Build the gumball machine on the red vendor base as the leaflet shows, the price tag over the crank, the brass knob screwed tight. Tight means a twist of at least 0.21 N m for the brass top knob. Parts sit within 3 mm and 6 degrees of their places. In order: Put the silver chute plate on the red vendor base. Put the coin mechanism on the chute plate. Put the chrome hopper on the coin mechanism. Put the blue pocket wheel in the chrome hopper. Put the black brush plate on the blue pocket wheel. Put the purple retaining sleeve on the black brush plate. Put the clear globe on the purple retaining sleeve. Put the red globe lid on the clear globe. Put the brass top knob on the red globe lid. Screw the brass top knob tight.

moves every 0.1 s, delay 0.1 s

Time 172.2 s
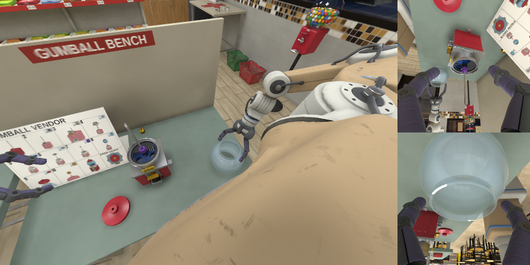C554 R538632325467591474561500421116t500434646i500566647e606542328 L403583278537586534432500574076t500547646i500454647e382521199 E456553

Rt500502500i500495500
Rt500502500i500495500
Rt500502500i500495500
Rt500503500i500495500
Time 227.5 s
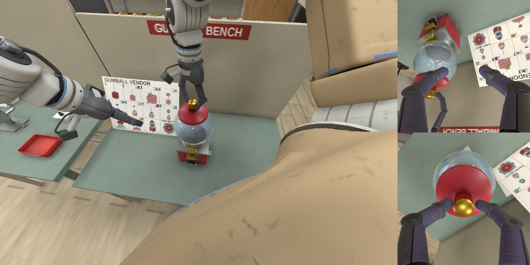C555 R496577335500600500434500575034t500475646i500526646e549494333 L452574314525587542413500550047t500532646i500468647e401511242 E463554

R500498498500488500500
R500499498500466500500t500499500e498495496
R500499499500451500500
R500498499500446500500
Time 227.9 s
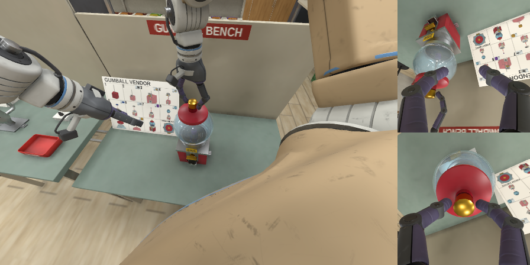C555 R496577335500600500413500550036t500473646i500526646e549493332 L452574314525587542413500550047t500532646i500468647e401511242 E463554

R500498498500445500500e498495495
R500499498500445500500t500499501
R501499498500445500500
R500498499500445500500
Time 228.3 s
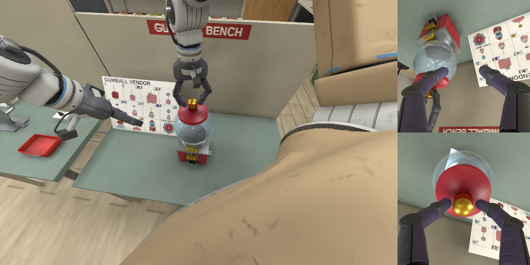C555 R496577335500600500404500471037t500473646i500526646e549490330 L452574314525587542413500550047t500532646i500468647e401511242 E463554

R500498499500445500500
R500499498500445500500
R500499498500444500500
R500499498500445500500e498503503
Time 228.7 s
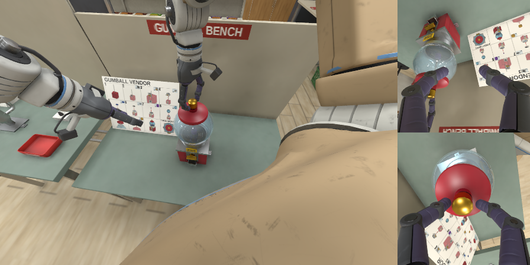C555 R496577335500600500455500410038t500472646i500526646e549489329 L452574314525587542413500550047t500532646i500468647e401511242 E463554

R500498498500445500500
R500499499500445500500
R500499499500446500500e498501500
R501498498500445500500
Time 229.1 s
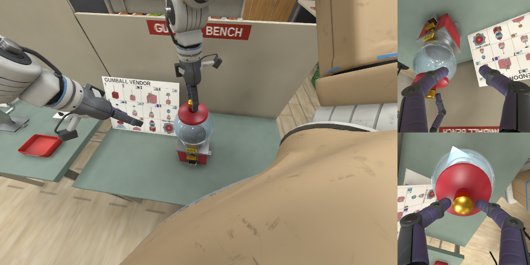C555 R496577335500600500535500406038t500472646i500526646e549489329 L452574314525587542413500550047t500532646i500468647e401511242 E463554

R501498498500445500500
R500499498500446500500e498502502
R500499498500446500500
R500499498500445501500
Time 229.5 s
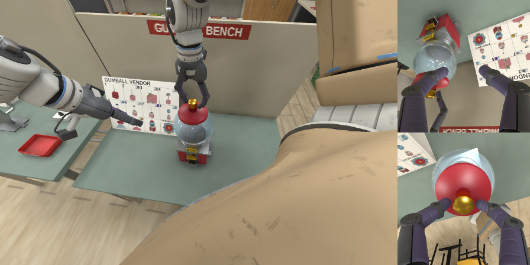C555 R496577335501600500592499462038t500472646i500526646e549489329 L452574314525587542413500550047t500532646i500468647e401511242 E463554

R500498498500446501500e499502502
R500498499500446500500
R500499499500446500500
R500499498500444500500e498502501
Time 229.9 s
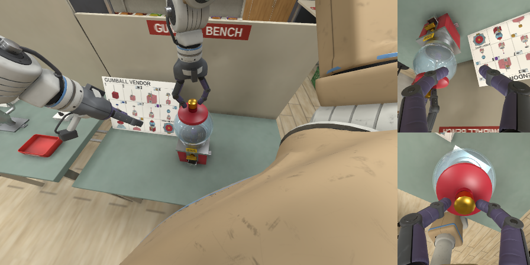C555 R496577335500600500592500540038t500472646i500526646e549489329 L452574314525587542413500550047t500532646i500468647e401511242 E463554

R500498498500445500500
R500499499500445500500
R500499499500445500500
R500498498500445500500
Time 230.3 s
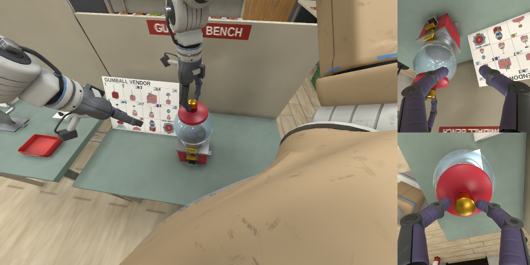C555 R496577335500600500533500594038t500472646i500526646e549488328 L452574314525587542413500550047t500532646i500468647e401511242 E463554

R500498498500457500500
R501499498500478500500
hold
hold
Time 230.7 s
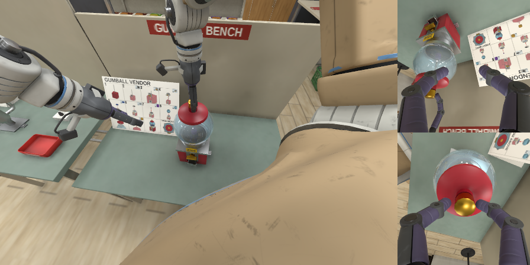C555 R496577335501600500484500599038t500472646i500526646e549487327 L452574314525587542413500550047t500532646i500468647e401511242 E463554

Rt500506500i500496501
hold
Rt500506499i500496500
Rt500506500i500499500
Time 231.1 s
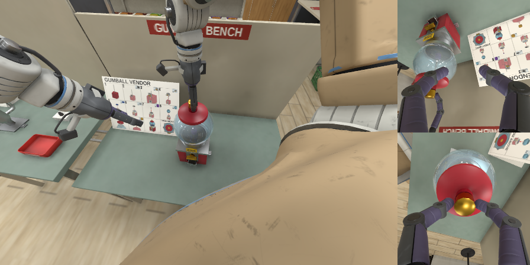C555 R496577335501600500485500599030t500477646i500524647e549487327 L452574314525587542413500550047t500532646i500468647e401511242 E463554

R500498498t500506500
Rt500505499i500492498
Rt500513494i500477491
Rt500521489i500464483
R500499499500512500500t500523488i500463481
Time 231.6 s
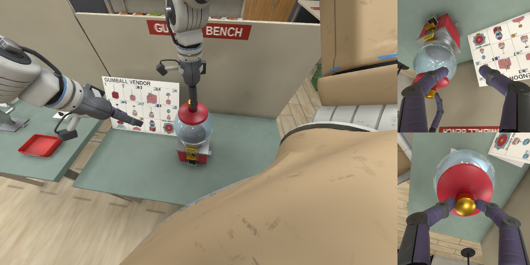C555 R496577335501600500485500599026t500480646i500523647e549487327 L452574314525587542413500550047t500532646i500468647e401511242 E463554

R500498498501534500500t500524488i500464482
R500498498501549500500t500524489
R500498498500554500500
R500498498500555500500
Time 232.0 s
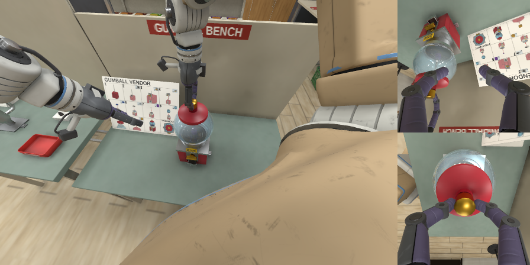C555 R496577335501600500527500596025t500481645i500522646e549489328 L452574314525587542413500550047t500532646i500468647e401511242 E463554

R501498498500555500500e499505504
R501498498501554500500
R501498497501556500500
R501498497500555500500
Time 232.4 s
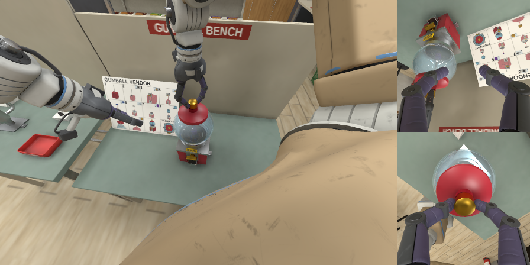C555 R496577335500600500589500547025t500481645i500522646e549491330 L452574314525587542413500550047t500532646i500468647e402511241 E463554

R501498497500556500500
R501498497500555500500e497504503
R500498496500555500500e497501500
R500498496500555500500e497498498
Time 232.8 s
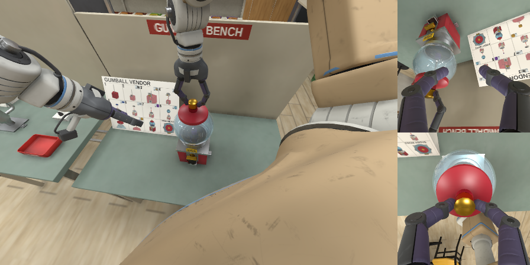C555 R496577335500600500595500468024t500481646i500521646e550493332 L452574314525587542413500550047t500532646i500468647e402511241 E463554

R500498496500554500500e497500500
R500498496500555500500e496503502
R500498496500555500500e497500499
R499498496500555500500e496499499
